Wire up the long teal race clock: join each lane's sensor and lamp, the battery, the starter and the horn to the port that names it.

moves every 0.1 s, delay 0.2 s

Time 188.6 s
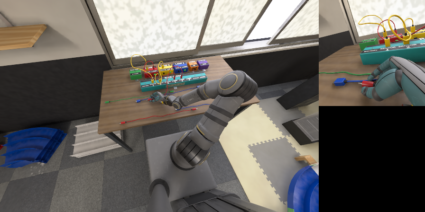C558 R484653360415552492491500600008t513525604i513554605m505537562e563567309

R500507502
hold
hold
Rt499502500i500499500
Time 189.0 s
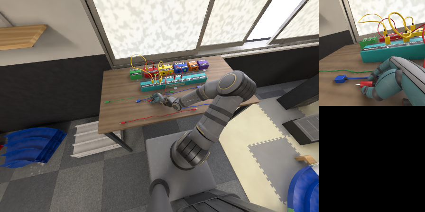C558 R484655359415552492491500600008t514525604i513554605m505537563e563568311

Rt499504500i500497500
hold
Rt499504500i500496500
Rt499504500i500496500
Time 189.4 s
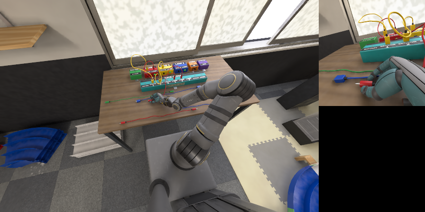C558 R484655359415552492491500600007t514526604i513553605m505537563e563568311

Ri500495500
Rt499502499i500497499
Rt499508497i501491497m500500498
Rt500514496i502486495m500500497
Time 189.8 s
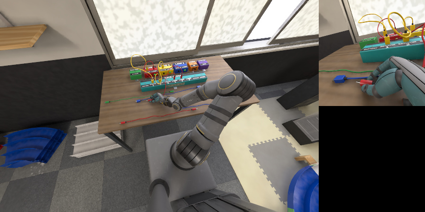C558 R484655359415552492491500600003t514528605i514552606m505537563e563568311

Rt500516495i502485495
R500499500t500515495m500500497
R500489500
R500477501i502485494m500500497
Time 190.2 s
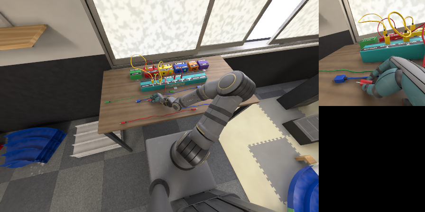C558 R484655359415552492491500600001t514530604i514550605m505537560e563568311

R500466501t500510497i501489496e494476474
R500465500t500509497i501491497m500500497
R500475500t501510497i502489497
Rt501512496i502488496m500500498
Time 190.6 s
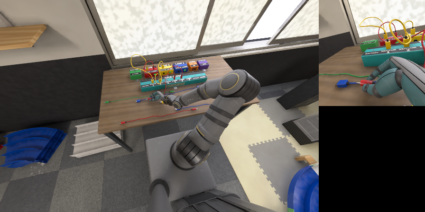C558 R484649359415553492491500600001t513530604i513550605m506537557e561563306

Rt501514495i502486495m500500498
Rt501509497i501491497
Rt500507498i501493498m500501499
hold
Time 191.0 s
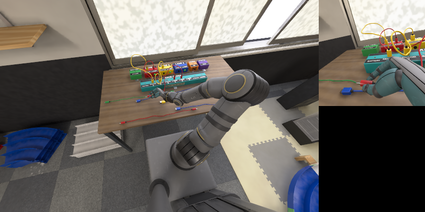C558 R484642359415553492491500600002t513530605i513550606m506537554e560558301

hold
R501493500m500500501
R501487500
R500488500
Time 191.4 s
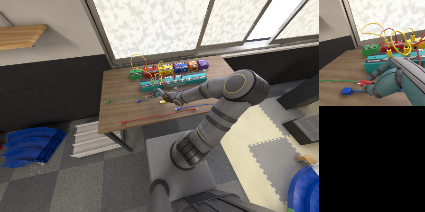C558 R484642359415553492491500600003t513529605i513550606m506538553e560559301

R500493500
hold
hold
hold
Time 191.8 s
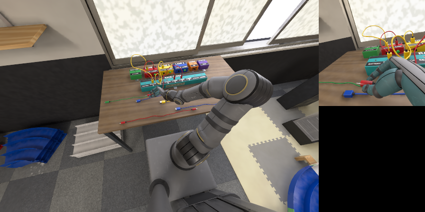C558 R484639359415553492491500600003t513529605i513550606m506538554e558556298

B500499500
B501492500
B503478500
B505463500
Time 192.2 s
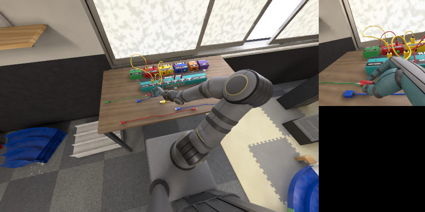C558 R484639359415553492491500600003t513529605i513550606m506538554e558556298

B507450500
B508443501
B509440501
R500500501 B508443500
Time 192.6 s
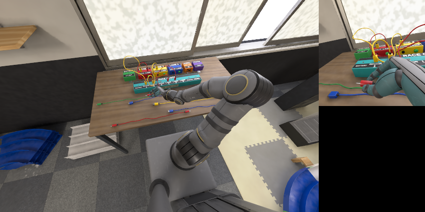C558 R485639359415553492491500600003t513529605i513550606m506538554e556556297

B507451500
B505464500
B503479500
hold
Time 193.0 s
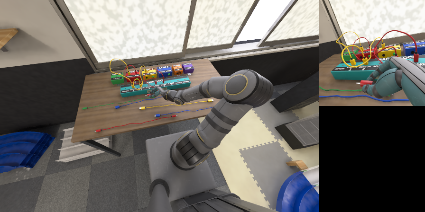C558 R484639359415552492491500600003t512529605i513550606m506538554e555556297

hold
hold
hold
hold
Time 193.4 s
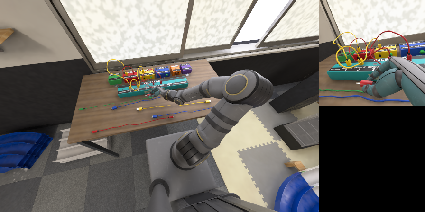C558 R484639359415553492491500600003t512529605i513550606m506538554e558556298

R504496503501495496500
R508492506502489490500
R514487511504482484500
R517485513506478479500
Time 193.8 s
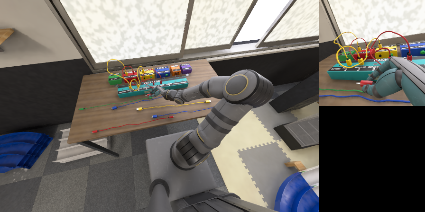C558 R485639359417554490488500599003t512529605i513550606m506538554e558556298

R519484514508476477500
R520484513510474477500
R520485513512474478500
R520486512513474479500t502508498
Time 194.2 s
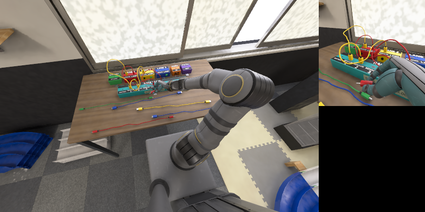C558 R491634363436573477464498593003t512529605i513550606m506538554e553552294

R520488512515475480500
R520489511516475481500
R519490511518475483500
R519491511519475484500
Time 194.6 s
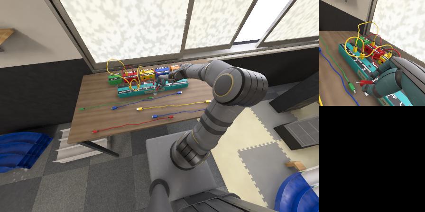C558 R499630367464590474437497577003t513529605i513550606m506538554e547550294

R519492510520475486500
R520492510521475487500
R521492509522475489500
R521492509522475491500
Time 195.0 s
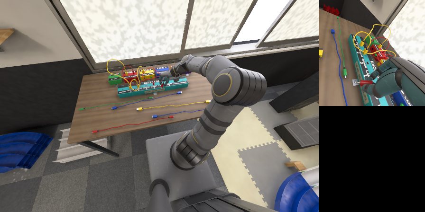C558 R506627371487599489416495555002t513529605i513550606m506538554e547550295

R522493509523475493500
R522493510523475494500
R523494510524476496500
R522494510524476498500
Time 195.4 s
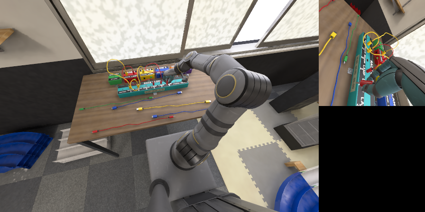C558 R514625375498599513404494526002t513529605i513550606m506538554e548550293

R521495512523477501500i501492497
R519496516521479502500i501493498
R514498525517483502500t501509497i502492497
R507501533513487502500t501511497i502490497m500500499
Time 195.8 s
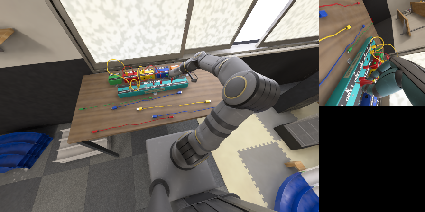C558 R521623379492592539400493496002t513529605i513550606m506538554e554552292

R499505542508492501500t501512496i502489496
R494507549505496501500t501513495i501487495
R490508553t502514495i502486495m500500499
R487508554t502515495i503485495
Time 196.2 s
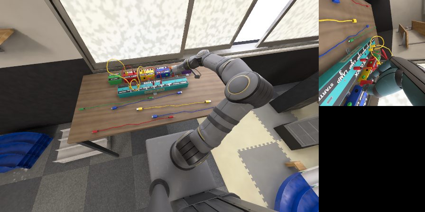C558 R523623391484585550402493480002t513530605i514550606m506538554e562559299

R482508551
R476508546i501485494
R467508538
R459508529
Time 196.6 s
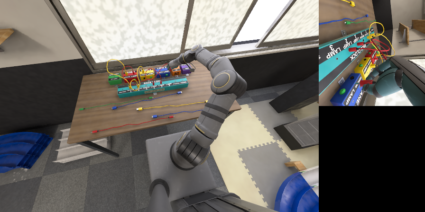C558 R518626409483584551402492479001t513530604i516550606m506538553e560571315

R452508521
R447507516
R447508512
R450508510
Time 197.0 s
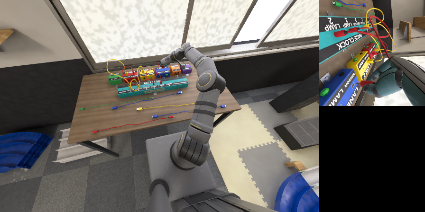C558 R504629419483585551402493480002t512530605i513549606m506538553e551579325

R456510507
R463512505
R471512503
R479510501t501511496i502489496
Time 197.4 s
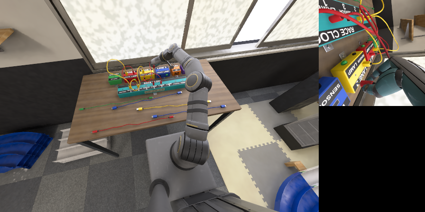C558 R488632422483585551402493480002t512530605i513549606m506538553e541584330

Rt501508498i501492498
R495502500m500500501
R499500500
hold
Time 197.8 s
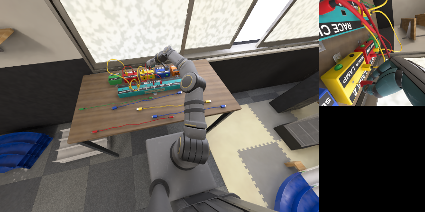C558 R481635423483584551402493480002t512529605i513550606m506538553e536587332

hold
hold
hold
hold
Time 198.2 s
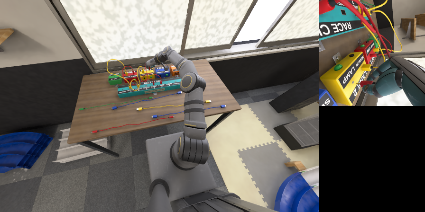C558 R481635423483584551402493480002t512529605i513550606m506538554e536587332

hold
R501499500
hold
hold
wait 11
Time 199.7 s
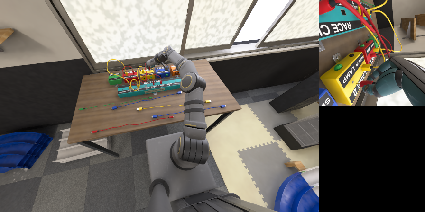C558 R481635423483584551402493480002t512529605i513550606m506538554e536587332

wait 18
R500500500497499500500
R500502500493499499500
R500504500491499499500
R500504500493499499500
R500504500
R500503500
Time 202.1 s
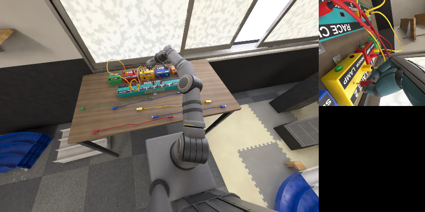C558 R481636422483587546402492480002t512529605i513550606m506538554e533591333

R500504500
R500504500
R501504500
hold
